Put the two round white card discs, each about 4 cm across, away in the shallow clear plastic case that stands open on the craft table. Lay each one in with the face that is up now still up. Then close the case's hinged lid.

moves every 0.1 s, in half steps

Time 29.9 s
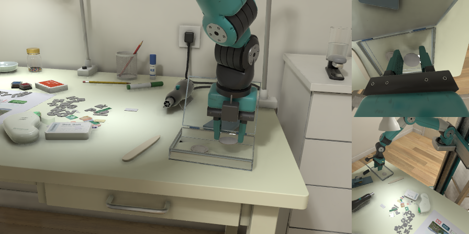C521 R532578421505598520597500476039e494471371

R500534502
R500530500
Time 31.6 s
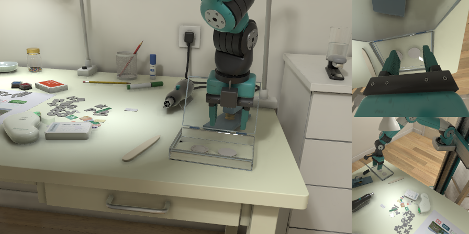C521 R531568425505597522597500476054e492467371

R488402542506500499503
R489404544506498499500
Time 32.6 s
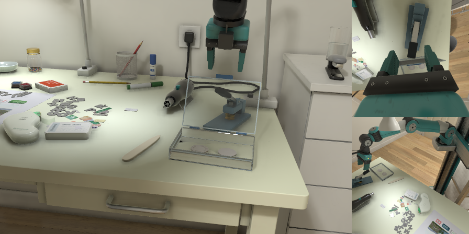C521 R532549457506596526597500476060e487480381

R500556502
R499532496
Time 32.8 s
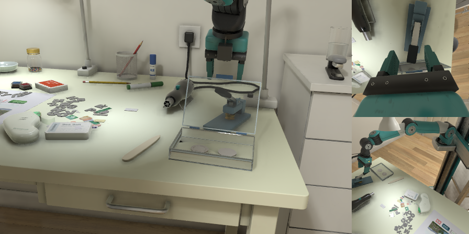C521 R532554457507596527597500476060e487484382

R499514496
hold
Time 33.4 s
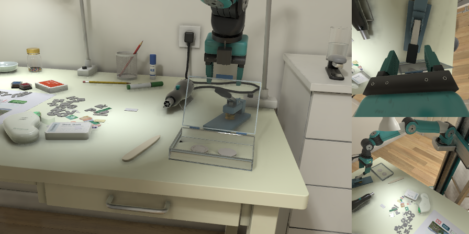C521 R532555455507596527597500476060e487482381

R492490467496500501500
R491488463494500501500
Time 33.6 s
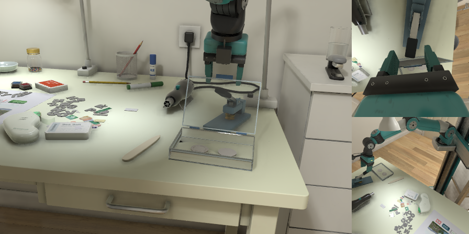C521 R531554452506596525597500476060e487477380

R490484459494500501500
R489486457492500502500
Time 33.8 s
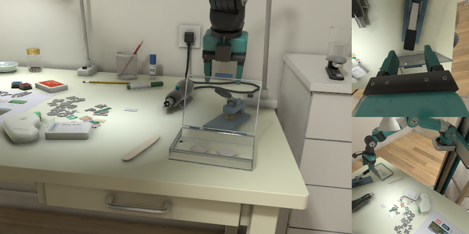C521 R530552447506597523597500476060e486471378

R488490454492500502500
R487492450492500502500
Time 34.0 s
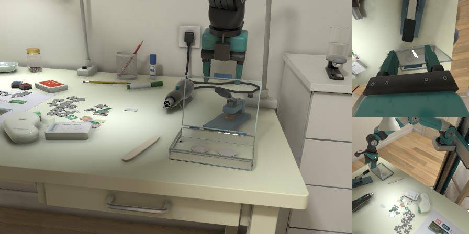C521 R529551441505598521597500476060e486466376

R489498447490500502500
R486506444490500502500
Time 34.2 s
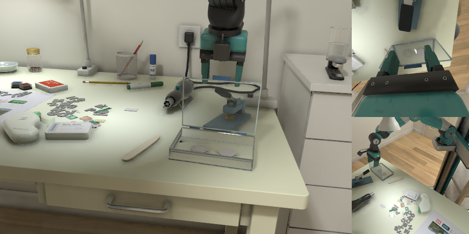C521 R527551436504598517597500476060e485462374

R483518434488500503500
R481532426485500504500
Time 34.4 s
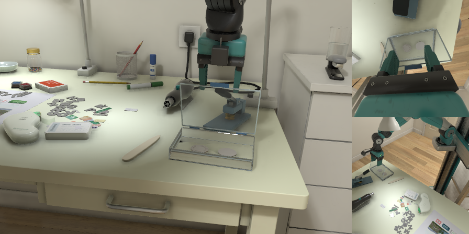C521 R525554428503599513597500476060e485458372

R481554426481500505500
R483572432481500505500
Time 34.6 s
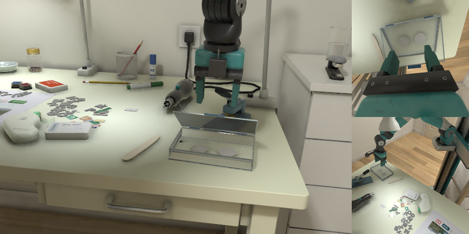C521 R523560420502600505597500476060e485458372

R487586448486500503500
R491584465492500502500
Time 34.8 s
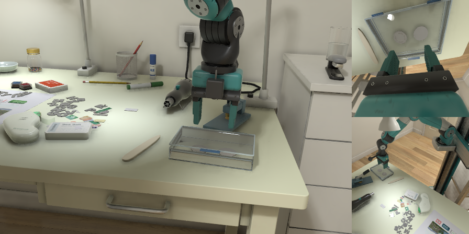C521 R522570415500600501597500476060e487462373

R495566481
R498546492
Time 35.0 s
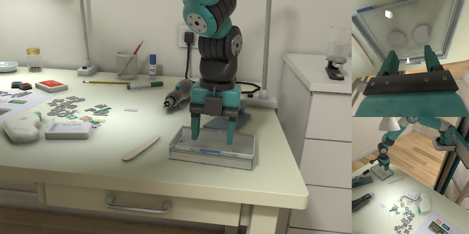C521 R522577413500600500597500477060e489466374

R500528500
R500520500
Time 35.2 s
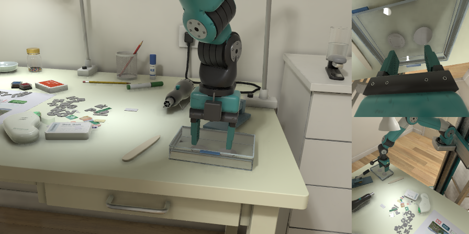C521 R522578413500600500597500477060e489468375

hold
R500510500
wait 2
R500496500
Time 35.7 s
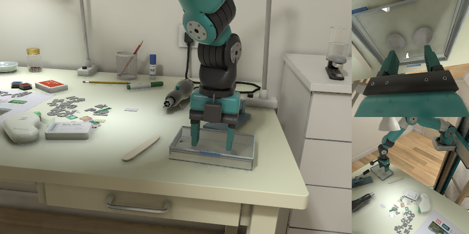C521 R522579413500600500597500477060e489469375

R500480500500500500512
R500448500
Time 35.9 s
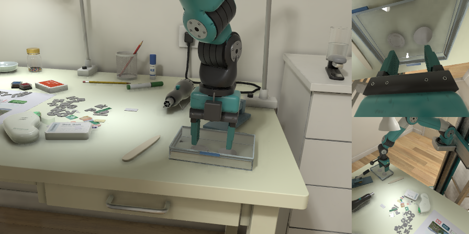C521 R522577413500600500597500477069e489468374

R500424502500500500519
R499414502
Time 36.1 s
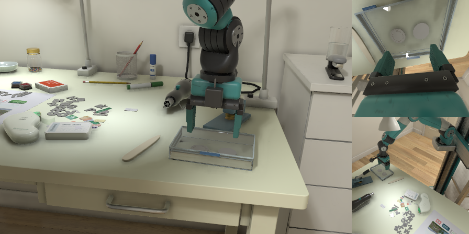C521 R522569413500600500597500476088e487462372

R498418500500500500506
R500438500
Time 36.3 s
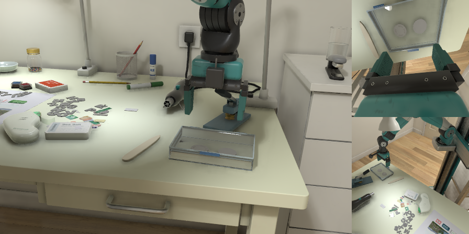C521 R522560413500600500597500476094e485456370

R500462500
R500482500
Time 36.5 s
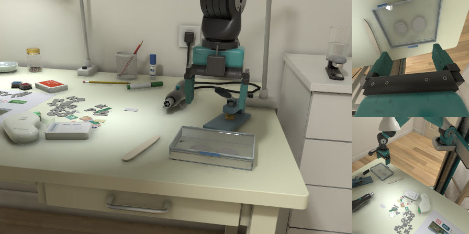C521 R522555413500600500597500476094e484453369

hold
hold
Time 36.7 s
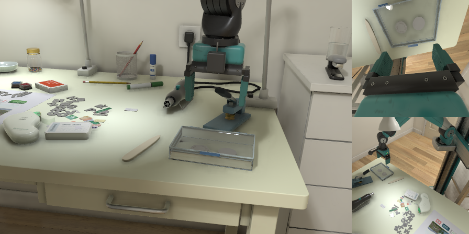C521 R522555413500600500597500476094e484452369

hold
hold
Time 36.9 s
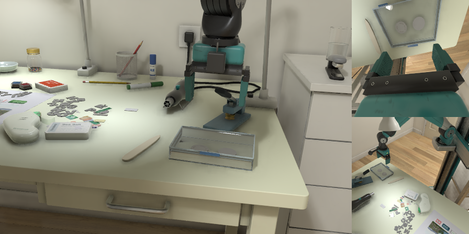C521 R522555413500600500597500476094e484452369

hold
hold
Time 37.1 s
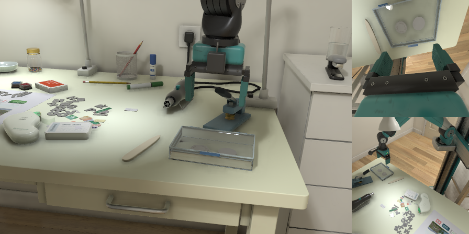C521 R522555413500600500597500476094e484453369

hold
hold
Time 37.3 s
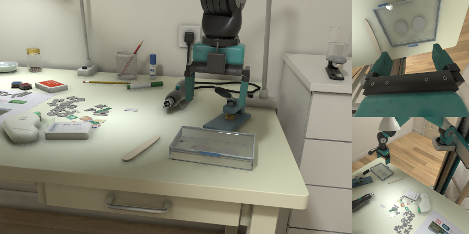C521 R522555413500600500597500476094e484453369

hold
hold
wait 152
done
